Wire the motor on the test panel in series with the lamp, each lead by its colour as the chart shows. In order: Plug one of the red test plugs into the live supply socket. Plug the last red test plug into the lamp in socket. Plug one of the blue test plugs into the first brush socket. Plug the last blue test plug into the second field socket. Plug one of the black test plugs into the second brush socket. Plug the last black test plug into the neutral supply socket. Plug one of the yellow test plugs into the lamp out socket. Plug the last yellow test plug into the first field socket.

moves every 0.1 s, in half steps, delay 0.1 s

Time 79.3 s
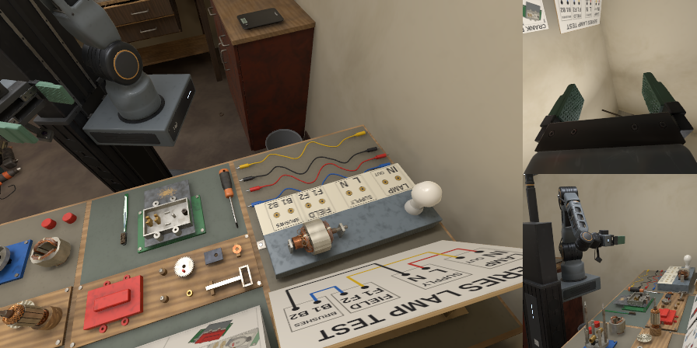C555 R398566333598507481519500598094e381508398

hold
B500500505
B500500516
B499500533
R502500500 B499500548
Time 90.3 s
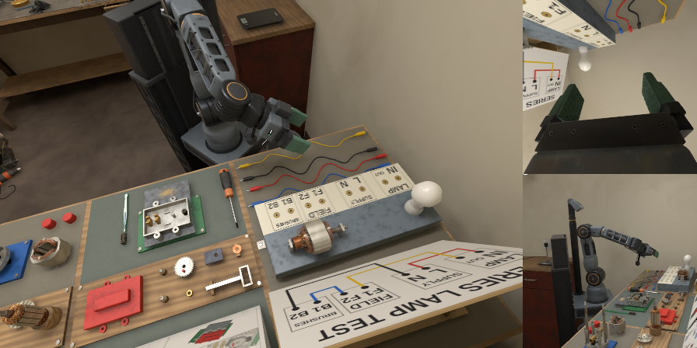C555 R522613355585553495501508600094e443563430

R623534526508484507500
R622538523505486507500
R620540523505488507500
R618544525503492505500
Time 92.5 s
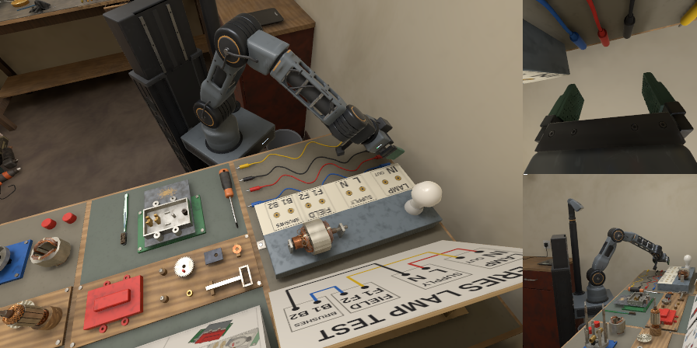C555 R583642368576561520475500597091e481573400

R493548496500498500460
R497532497500498500460
R498518499500500500460
hold
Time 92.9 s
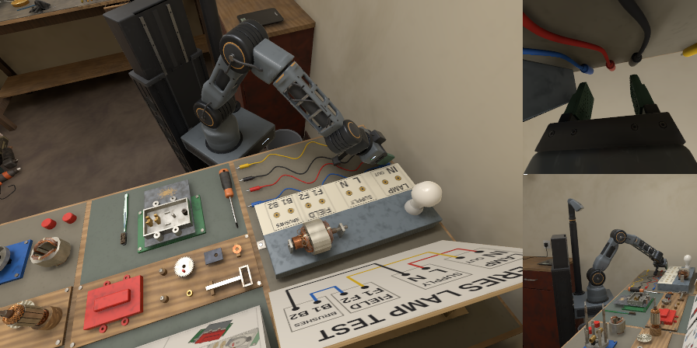C555 R582651367576561520474500597055e484576397

R500502500
hold
hold
R500500500500500500492
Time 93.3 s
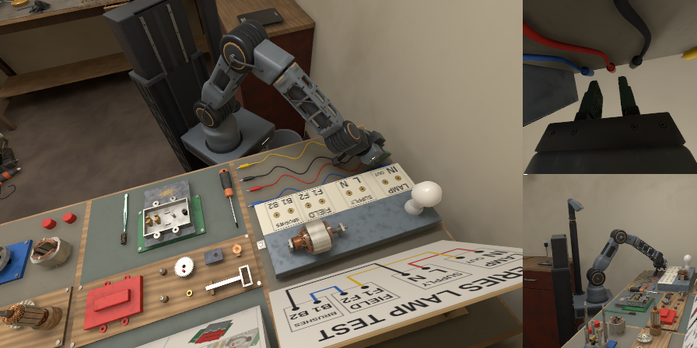C555 R582651367576561520475500597028e484576397

R503504503
R505506507
R505508507
R506508505
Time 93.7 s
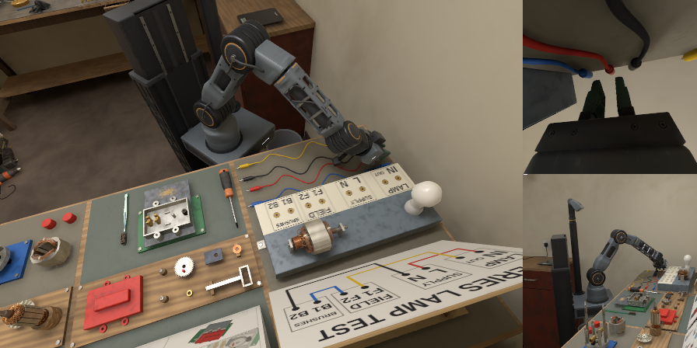C555 R583652368576561520474500597020e485576397

R506508505
R506506505
R503508503
R502510501
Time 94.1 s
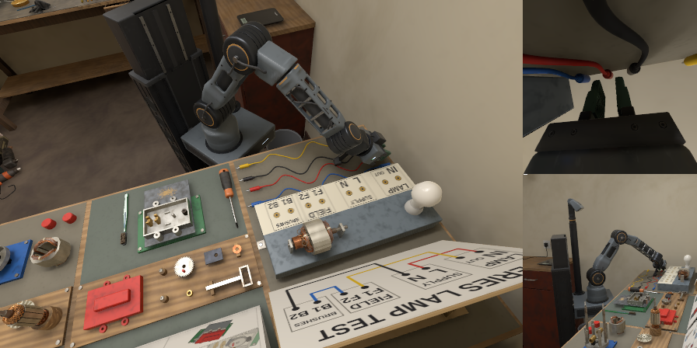C555 R584654369576561520474500597020e486577397

R500512500
R500512500
R500512500
R500512500
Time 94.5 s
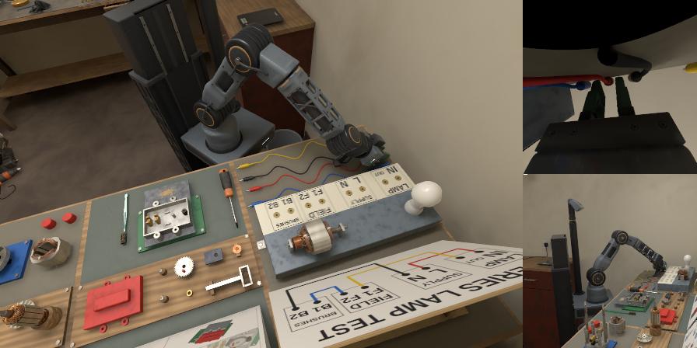C555 R584656369576561520474500597020e487578396

R500500500
hold
hold
hold
hold
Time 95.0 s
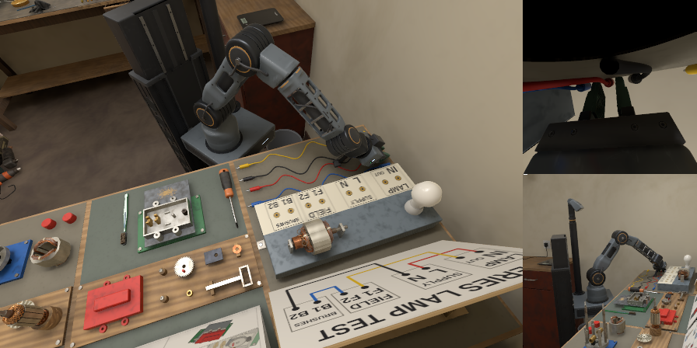C555 R584656369576561520474500597020e487578396

hold
R500500500500500500480
hold
hold
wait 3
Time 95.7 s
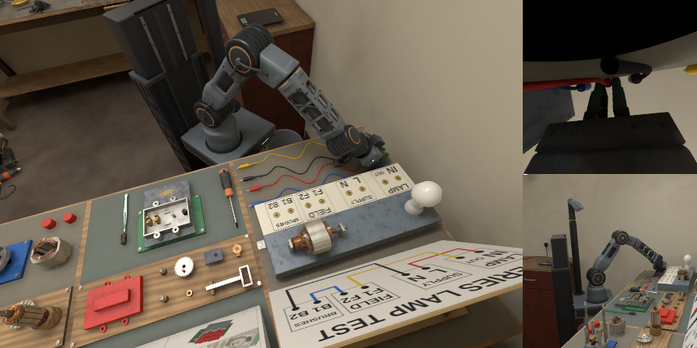C555 R584656369576561520475500597011e487578396

R497482503
R496462505497498500500
R492444503489492501500
R486434501477484499500
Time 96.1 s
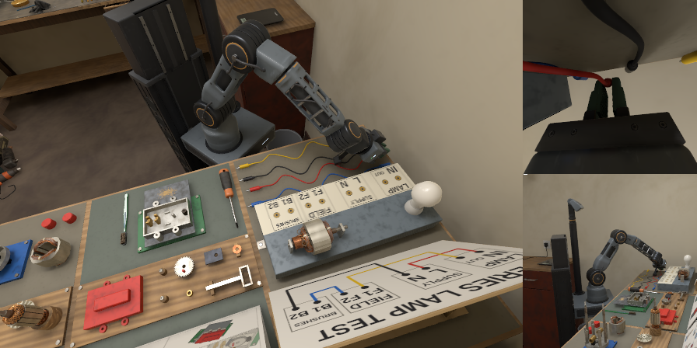C555 R583651370576562520473502596011e485576398

R479434497463474503500
R474442493452466506500
R474454488447464510500
R472462484446466514500
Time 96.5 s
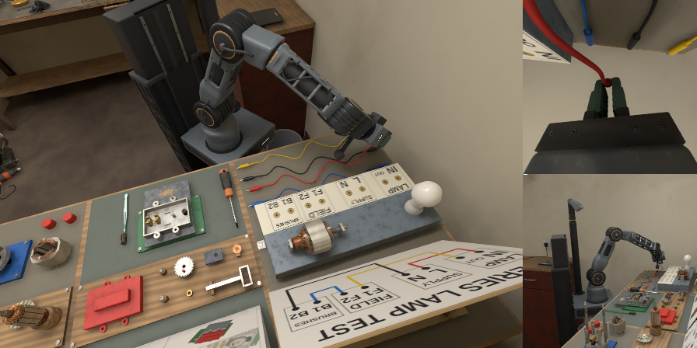C555 R579638368570570516453528584011e478571402

R470472482446466517500
R470476480445466518500
R470482477445468521500
R470486474448468524500
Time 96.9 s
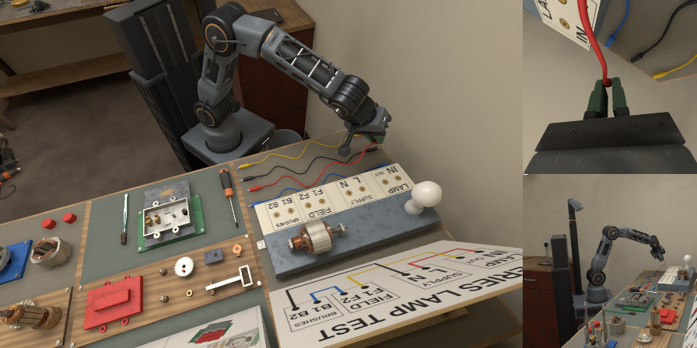C555 R572632364558582501430549552011e474568405

R469488471448470527500
R471490470447470528500
R471494467448472529500
R470498464449472532500
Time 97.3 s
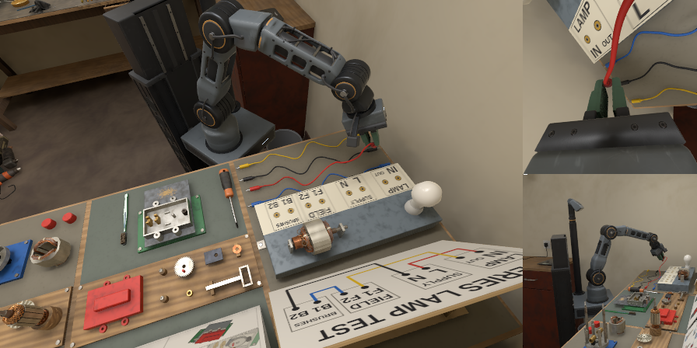C555 R565629358542588479412546514011e472567408

R470500461449474535500
R470504458450474536500
R472510452453476536500
R475514447457480537500
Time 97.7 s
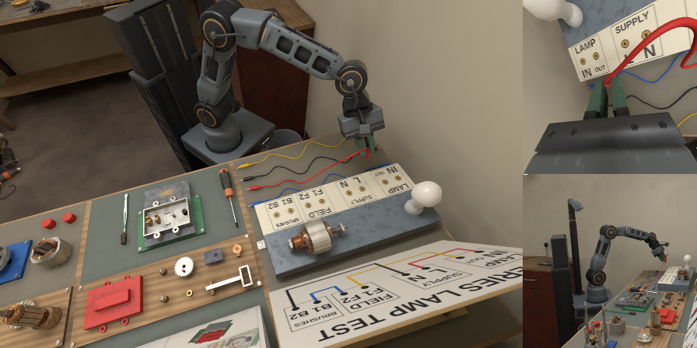C555 R559630349526585454404520483011e472567409

R483520443472488526500
R490526444485494514500
R497524455
R502518470
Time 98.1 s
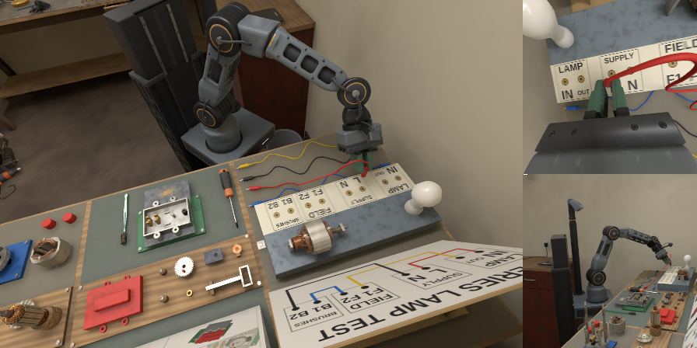C555 R555634337517579441404500472011e476569406

R503510487
R501504496
hold
hold
hold
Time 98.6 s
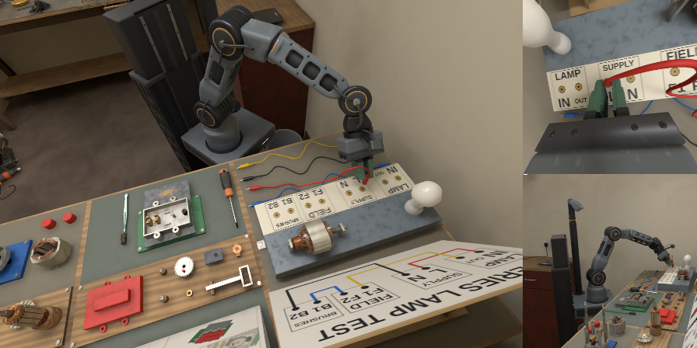C555 R556636334517579441404500473011e478570404

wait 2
R502510501
R504520501
R503522500
R500516500
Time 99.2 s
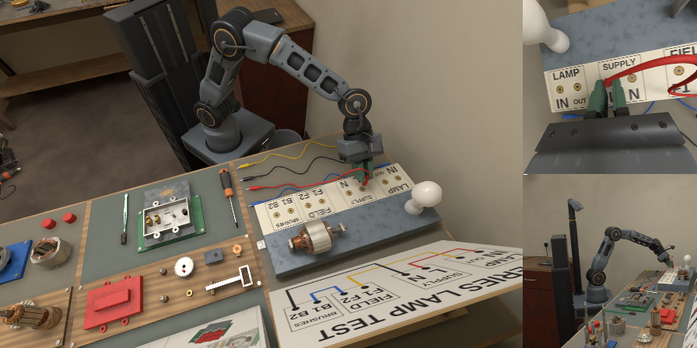C555 R556639335517579441404500473011e479571404

R500510500498500499500
R500508500
R500506500
hold
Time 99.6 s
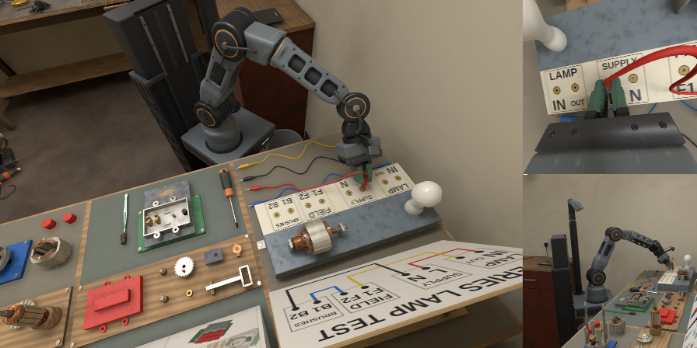C555 R556641335517578440404500473012e479571403

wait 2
R500504500
R500508500
R500512500
R500516500
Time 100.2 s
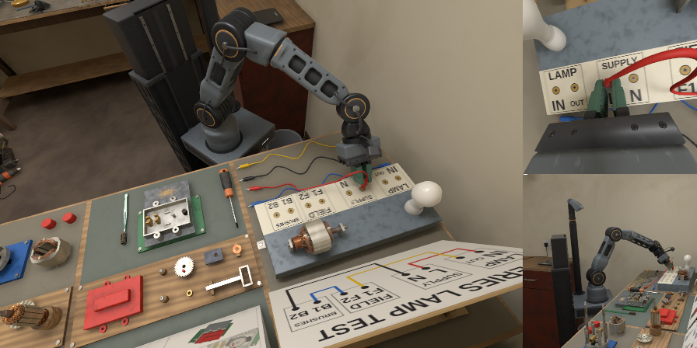C555 R557641335517578440404500472011e480571403

R500518500
R500518500
R498522499
R498526499
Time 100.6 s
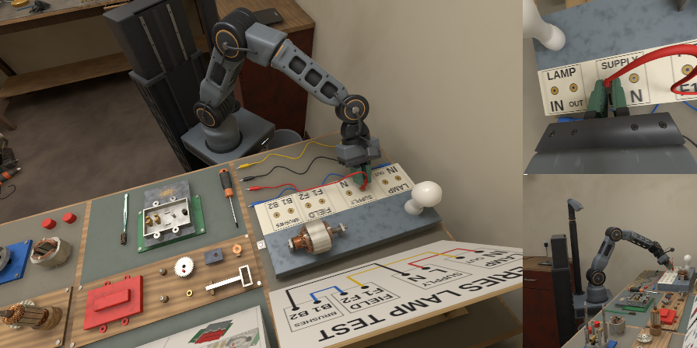C555 R557642335518578439404501472012e480571403

R500530500
R499534502
R499536502
R501498498502500501500
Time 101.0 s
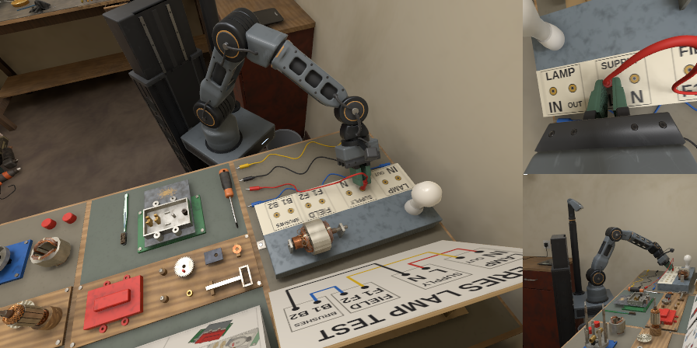C555 R557644335518577439404501472012e480572403

R500494500503500503500
R500494500503500500500
hold
R500494500
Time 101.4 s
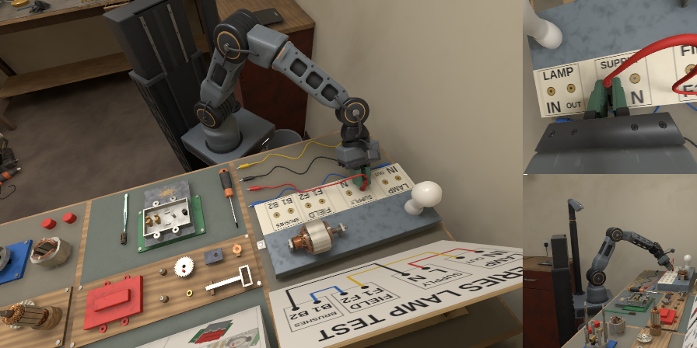C555 R557644335518578440404500472012e480572403

hold
R500500500500500500500
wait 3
R500500500500500500516
hold
hold
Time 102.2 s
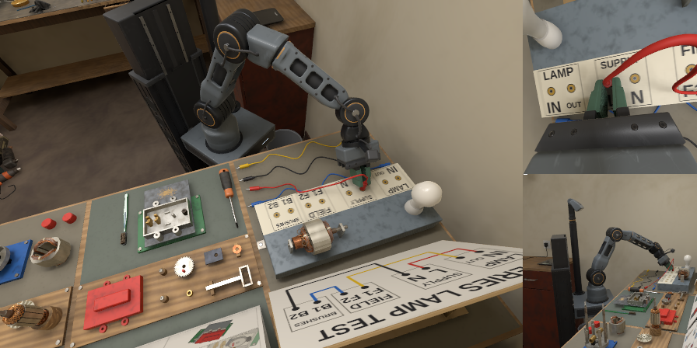C555 R557644335517578440404500472012e481572403

hold
hold
hold
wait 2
R494482510
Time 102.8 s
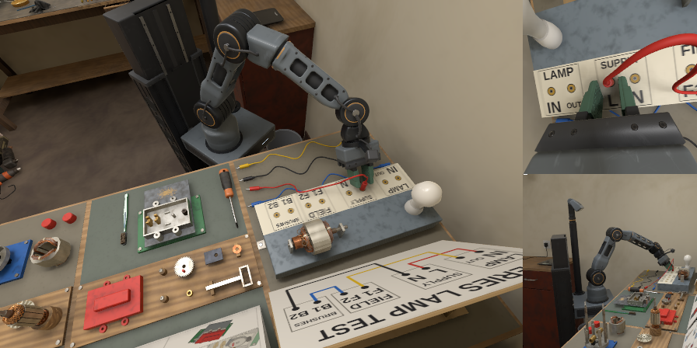C555 R557644335517578440404500472028e481572403

R485462521500500503500
R470446529498494509500
R453442531496486520500
R434444528494476534500
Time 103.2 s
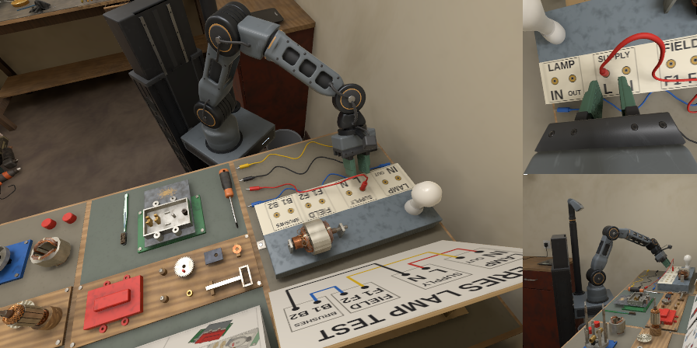C555 R552636339516578440405495469028e476569406

R421454522495470549500
R413468515499468557500
R411478508502470559500
R411486505508470562500
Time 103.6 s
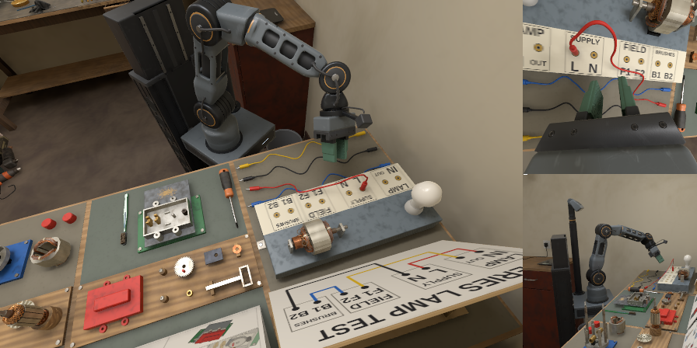C555 R535627344500580440422463450028e464564412

R414492502513472561500
R413500500519474561500
R415506498524476561500
R418510498529476559500
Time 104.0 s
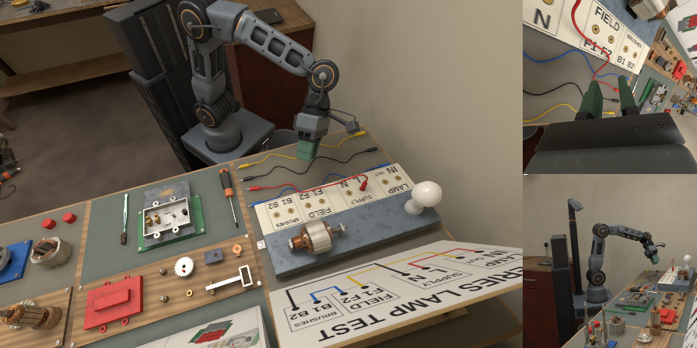C555 R516625345475581447456442431028e459563414

R422514499533478557500
R425518499538482557500
R426524497544484553500
R430530498546486550500
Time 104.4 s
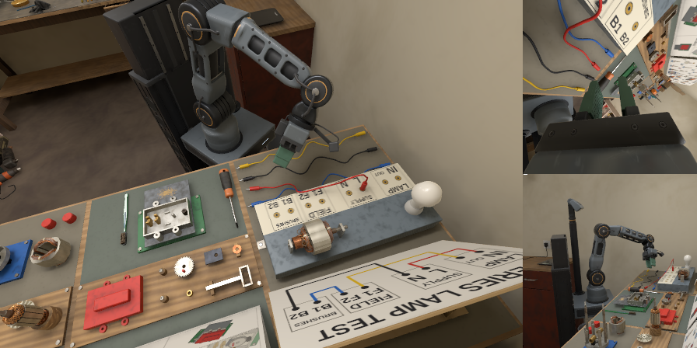C555 R499628345449578463491453412028e460564412

R435534499549490547500
R446540498550492543500
R456544499547494535500
R469548500530496523500
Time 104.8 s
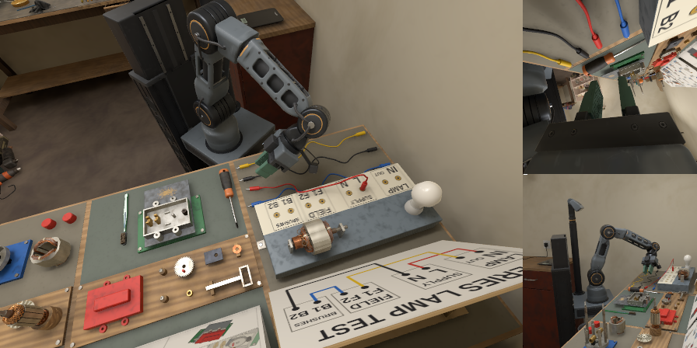C555 R486636345427566486509488401028e466566405

R479548500515500513500
R489538501506500505500
R496524499
hold
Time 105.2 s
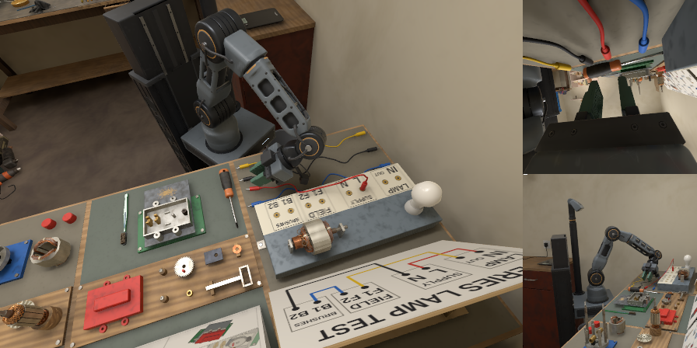C555 R482644345421561493510501400028e471569399

hold
hold
R502514501500502500500
R503528503501504498500
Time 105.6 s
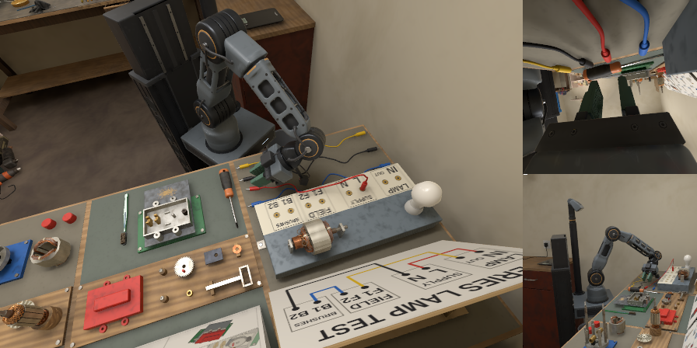C555 R482646345421561492510500400028e471569398

R503528503501504498500
R502518501
hold
R500502500
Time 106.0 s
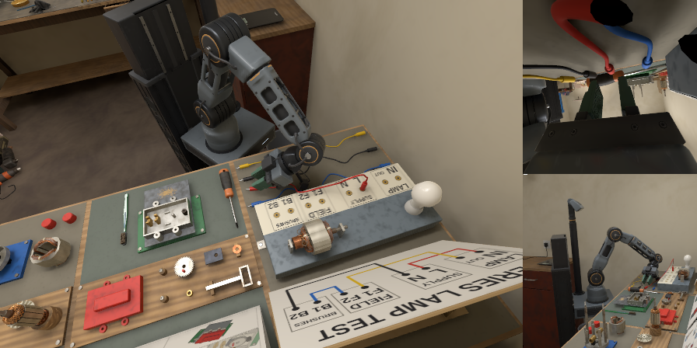C555 R483651345422562495508501400028e473571396

hold
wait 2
R498504499
R495508496
R493508496
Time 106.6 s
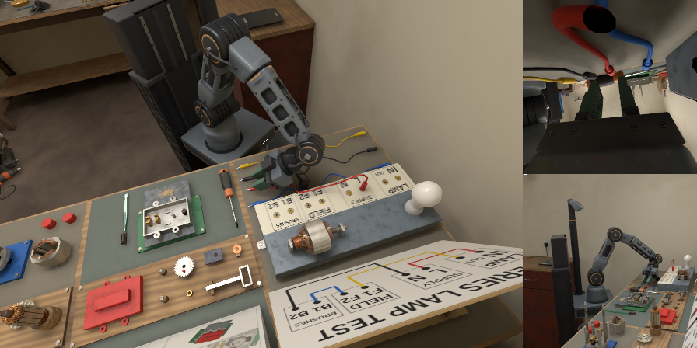C555 R482651345422562494508501400028e473571396

R493508496
R493508496498500499500
R495510496
R498510499
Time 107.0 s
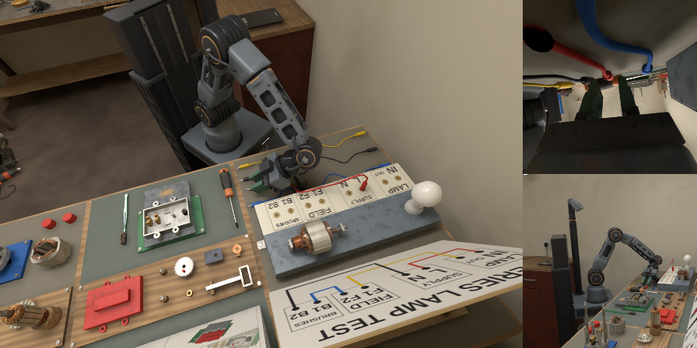C555 R481653344422562494508500400028e473571395

R500510500
R500510500
R500512500
R500512500
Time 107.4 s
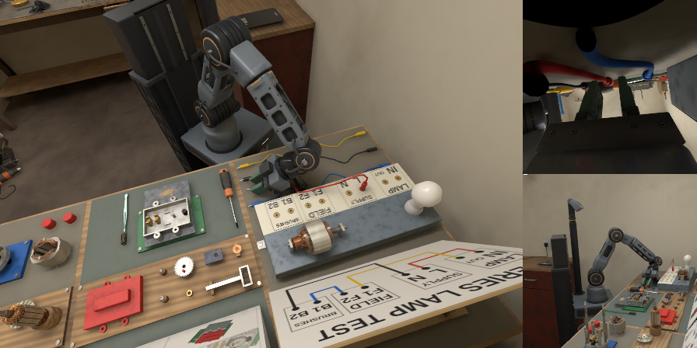C555 R481656344422562494508500400028e474572395

R500500500
R500500500500500500500
hold
hold
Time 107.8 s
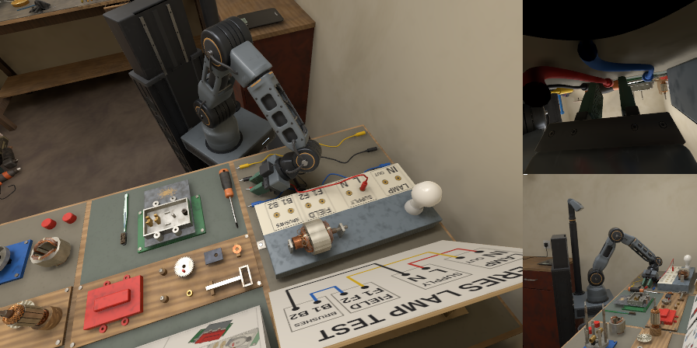C555 R481656344422562494508500400028e474572394

hold
hold
R500500500500500500473
hold
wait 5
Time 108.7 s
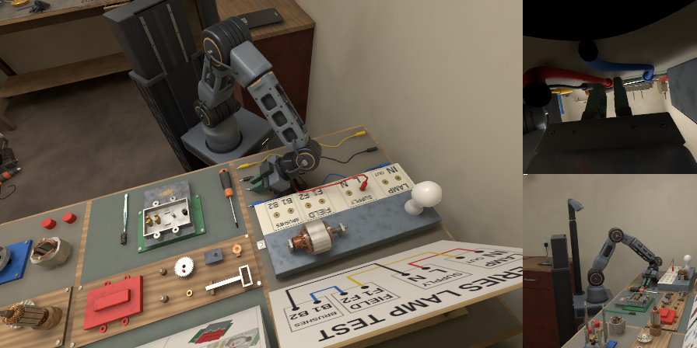C555 R481656344422562494508500400013e474572394

hold
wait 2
R500480500
R503460500498502499500
R508446499485504490500
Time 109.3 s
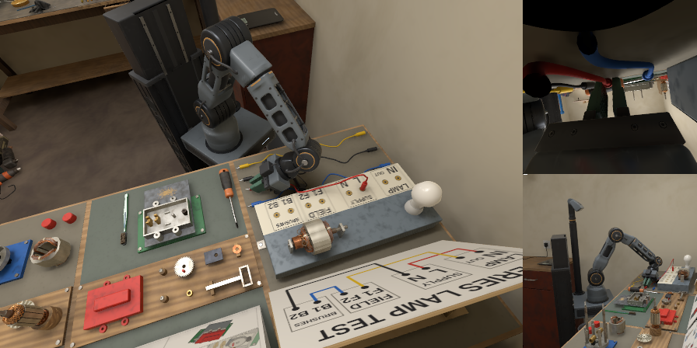C555 R481655344422562494508500400012e473571395

R517440499469508478500
R524436500456512468500
R534438497452516461500
R539444497450520457500
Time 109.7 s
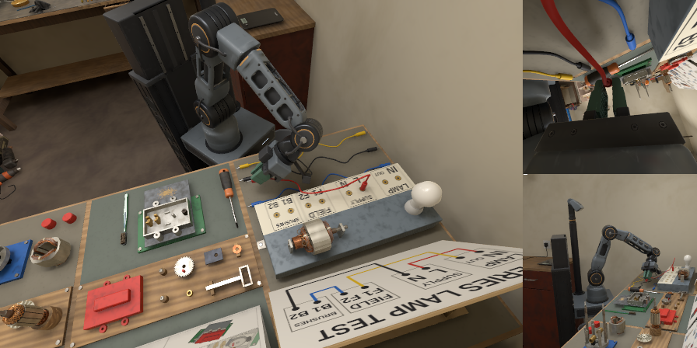C555 R484642344431571484500479402012e466566404

R544450498451522453500
R550454500455522451500
R554458499458524451500
R558464500463526447500
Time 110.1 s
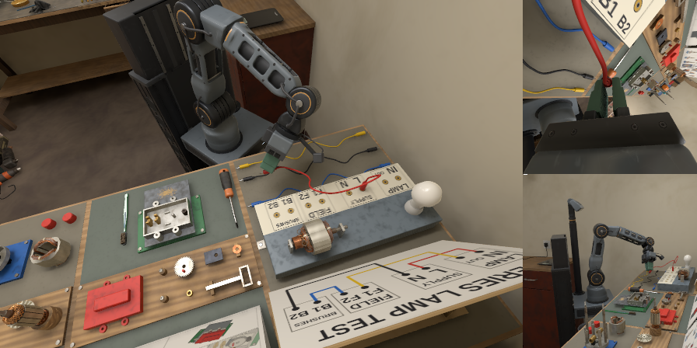C555 R494630343453581465473449418012e456563413

R562466501466528444500
R568468500470530443500
R575472501477530441500
R580476502483530440500
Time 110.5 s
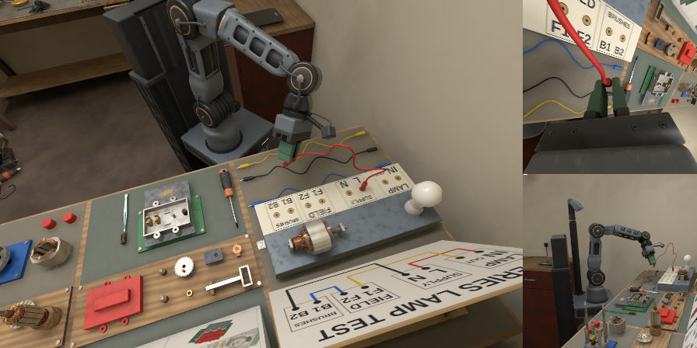C555 R508623343478583449437448442012e452562417

R585480505485530440500
R597486504493528441500
R607492505497524445500
R617500505500516457500
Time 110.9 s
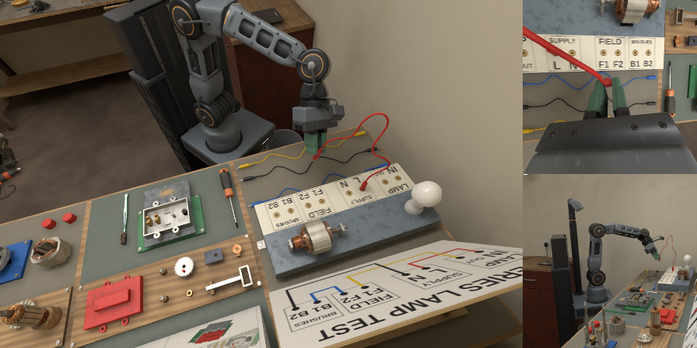C555 R526618344503581442409478464012e454562417

R624508506501510472500
R628520502502504486500
R626532500
R619542499
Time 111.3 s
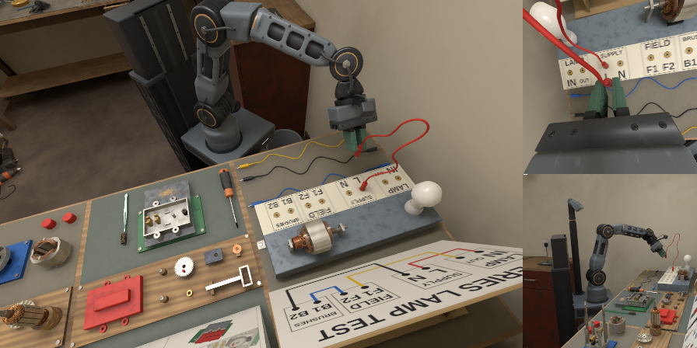C555 R553620344517579441404500473012e470566411

R610552497
R589554492
R566552491
R542542491
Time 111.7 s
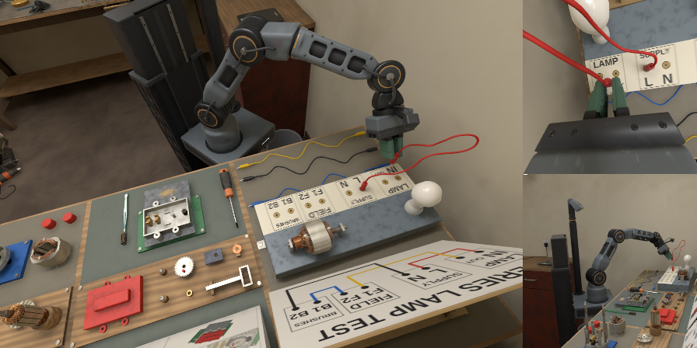C555 R576629344517579441404500473012e490577404

R525532495
R511516496500500500500
hold
hold
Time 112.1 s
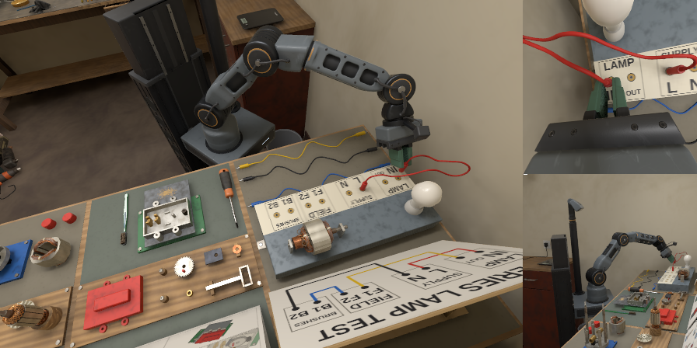C555 R583636342517579441404500473012e497583403

hold
R500502500
hold
hold
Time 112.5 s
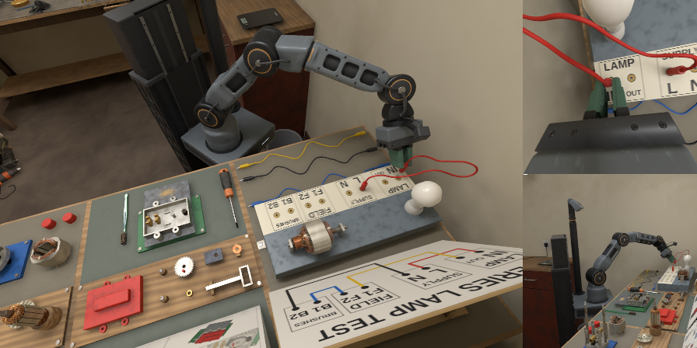C555 R583636342517579441404500473012e497583402

hold
hold
hold
hold
R500508500
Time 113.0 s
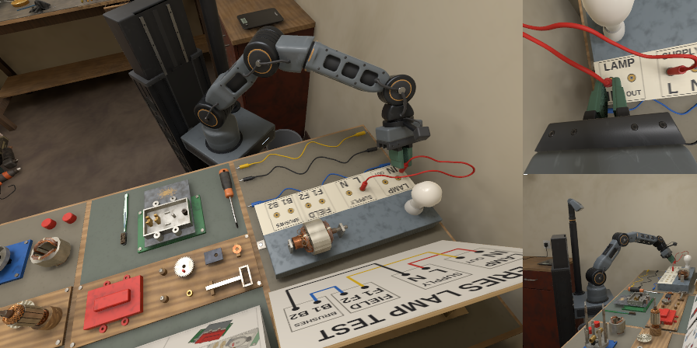C555 R583636342517579441404500473012e497583402

R501518498
R501518498
R501514498
R500512500
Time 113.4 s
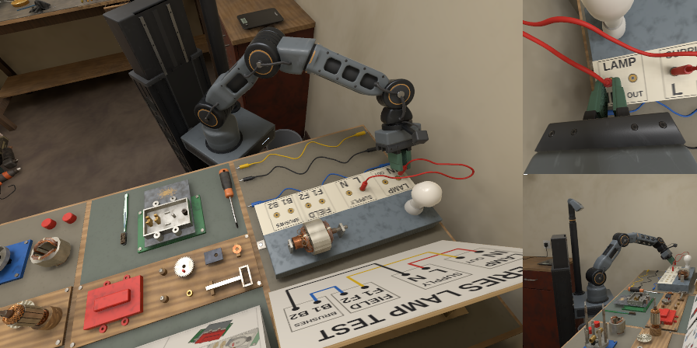C555 R583639342517579441404500473012e497583402

R500510500
R500506500
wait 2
R499504502
hold
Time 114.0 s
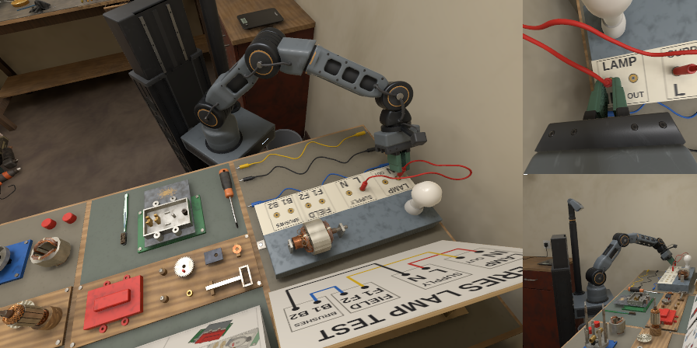C555 R583640342517578440404500473012e498584402

R499508502
R499512502
R499516502
R499522502
R499526502
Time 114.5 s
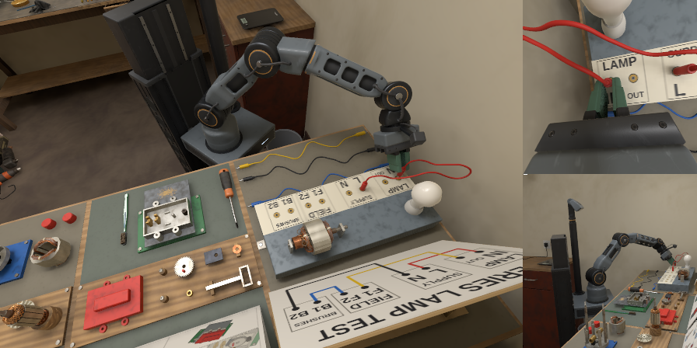C555 R583641342518578440404501472012e498583402

R499532502
R499536502
R501500498502500501500
R503498497503500503500
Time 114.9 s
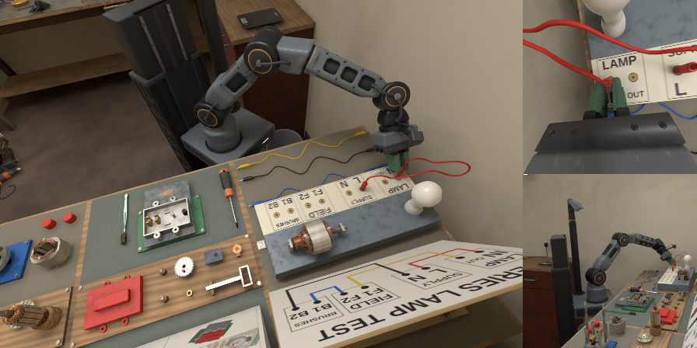C555 R583641342518577439404501472012e497583403

hold
R498500499
hold
hold
